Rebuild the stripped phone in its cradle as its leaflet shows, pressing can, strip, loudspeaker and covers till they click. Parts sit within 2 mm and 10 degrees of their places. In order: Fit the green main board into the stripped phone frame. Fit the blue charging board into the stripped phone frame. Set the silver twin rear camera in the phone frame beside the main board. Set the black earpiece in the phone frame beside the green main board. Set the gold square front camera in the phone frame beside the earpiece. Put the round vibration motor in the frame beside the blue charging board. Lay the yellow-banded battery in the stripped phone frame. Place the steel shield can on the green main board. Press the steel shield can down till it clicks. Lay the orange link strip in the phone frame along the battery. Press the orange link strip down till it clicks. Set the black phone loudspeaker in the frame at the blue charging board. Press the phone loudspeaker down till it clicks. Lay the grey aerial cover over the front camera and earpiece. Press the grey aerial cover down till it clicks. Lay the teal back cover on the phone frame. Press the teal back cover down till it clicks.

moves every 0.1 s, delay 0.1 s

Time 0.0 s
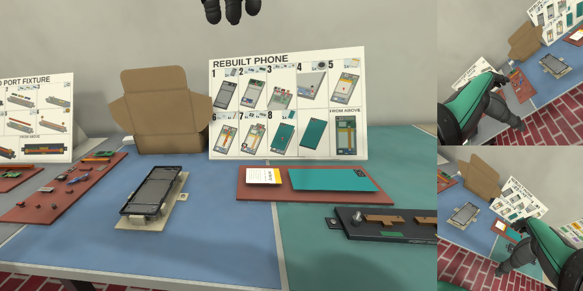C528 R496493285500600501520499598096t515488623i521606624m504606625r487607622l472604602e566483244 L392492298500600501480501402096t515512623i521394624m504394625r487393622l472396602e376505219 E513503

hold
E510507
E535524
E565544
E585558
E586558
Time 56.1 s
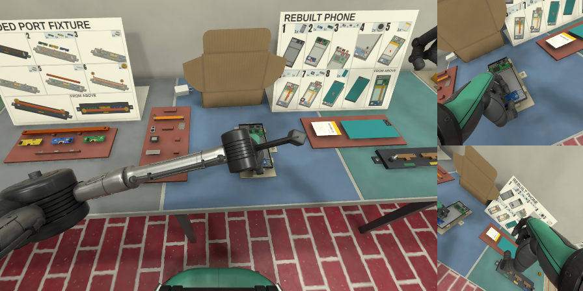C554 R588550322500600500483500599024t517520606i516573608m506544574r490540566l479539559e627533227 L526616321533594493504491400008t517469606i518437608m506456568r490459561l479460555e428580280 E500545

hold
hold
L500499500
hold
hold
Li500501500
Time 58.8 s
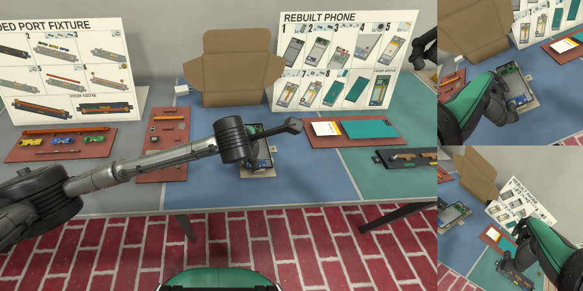C554 R588550322500600500483500599024t517520606i516573608m506544574r490540566l479539559e627533227 L521608322533594494507491401016t517474606i517432607m506456574r490460566l479461559e425578280 E500545

L461482516501484505500t500500501i500500501m500500501r500500501l500500501e485490503
L455490519500482506500e483490501
L454496520500482506500e485493499
L454499520500481506500t500501500e486495498
L454500521500481507500i500500499e488495498
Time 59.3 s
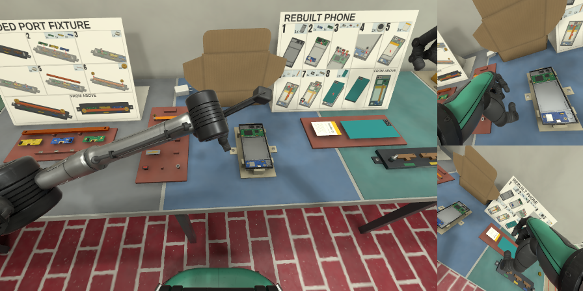C554 R588550322500600500483500599024t517520606i516573608m506544574r490540566l479539559e627533227 L498601332524597504537494407015t517474607i517432608m506457574r490460566l479461560e417574281 E500545

L454499521499481507500e489494499
L454499520498481506500e490493499
L454500520498482506500e491494500
L454500521498482506500e493493501
L455501521498481506500e495494502
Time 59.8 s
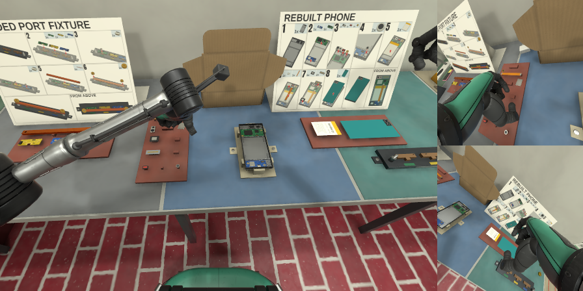C554 R588550322500600500483500599024t517520606i516573608m506544574r490540566l479539559e627533227 L470601344510599507570498429015t517474607i517432607m506457575r490460566l479461560e410570280 E500545

L455502521498481506500e497494502
L457511519497481505500e500497502
L462519518497481505500e504499502
L471526514497485504500
L481528509498489503500
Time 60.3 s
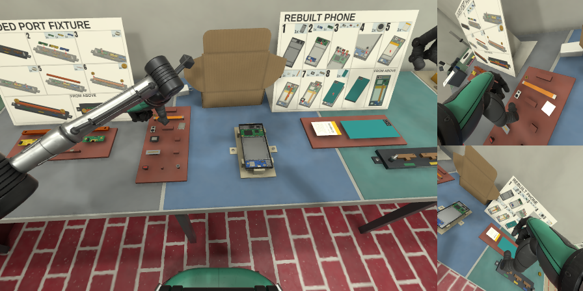C554 R588550322500600500483500599024t517520606i516573608m506544574r490540566l479539559e627533227 L448609354499600503590502456015t517474607i517432607m506457575r490460566l479461560e411569281 E500545

L489526505499493502500
L494520502499496501500
L497510501
hold
hold
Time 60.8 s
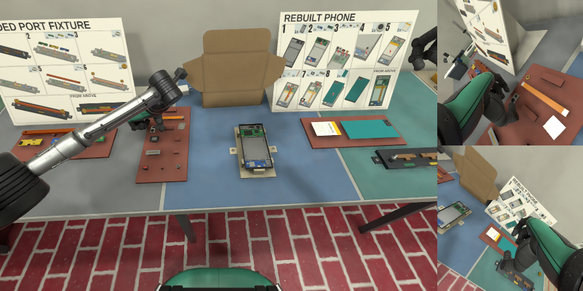C554 R588550322500600500483500599024t517520606i516573608m506544574r490540566l479539559e627533227 L444618356497600500593502463015t517474607i517432607m506457575r490460566l479461560e413571281 E500545

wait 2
L500501500
L500503499
L500504499501501500500
L499505499501502500500
L499505500
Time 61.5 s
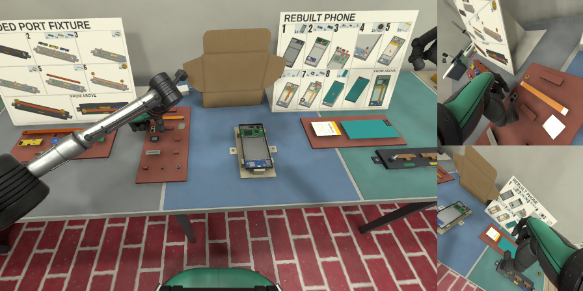C554 R588550322500600500483500599024t517520606i516573608m506544574r490540566l479539559e627533227 L444619356497600502592503462015t517474607i517432607m506457575r490460566l479461560e413572281 E500545

L499505500
L500505500
L500505500
L500504500
L500504499
